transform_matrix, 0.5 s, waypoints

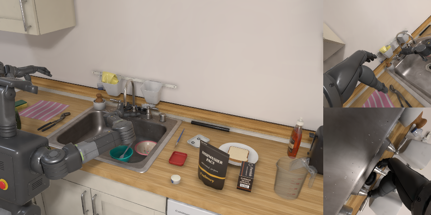R 777 -204 48, 77 -64 -9, 64 77 0, 90, tips 15 -4 124, 24 103 124, 6 101 125, -10 40 66, -22 39 60. L 442 176 290, 49 -23 -84, -76 35 -55, 96, tips 15 12 123, 21 -106 124, 4 -106 125, -13 -107 122, -28 -104 102. Base. Camera -640 -948 865, 83 33 -45, 38 -92 2
right matrix: -0.069 0.639 0.766 0.777 0.059 0.769 -0.637 -0.204 -0.996 0.002 -0.091 0.048; gripper: 0.090; thumb: 0.015 -0.004 0.124; index: 0.024 0.103 0.124; middle: 0.006 0.101 0.125; ring: -0.010 0.040 0.066; little: -0.022 0.039 0.060
left matrix: -0.424 -0.759 0.494 0.442 -0.906 0.353 -0.235 0.176 0.004 -0.547 -0.837 0.290; gripper: 0.096; thumb: 0.015 0.012 0.123; index: 0.021 -0.106 0.124; middle: 0.004 -0.106 0.125; ring: -0.013 -0.107 0.122; little: -0.028 -0.104 0.102
base: 0.000 0.000 0.000

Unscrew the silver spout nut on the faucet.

right matrix: -0.071 0.641 0.764 0.751 0.058 0.767 -0.639 -0.201 -0.996 -0.001 -0.091 0.048; gripper: 0.080; index: 0.024 0.089 0.126; middle: 0.006 0.094 0.125; ring: -0.010 0.040 0.065; little: -0.021 0.039 0.060
left matrix: -0.424 -0.759 0.495 0.440 -0.906 0.353 -0.234 0.175 0.003 -0.547 -0.837 0.291
base: 0.000 0.000 -0.001
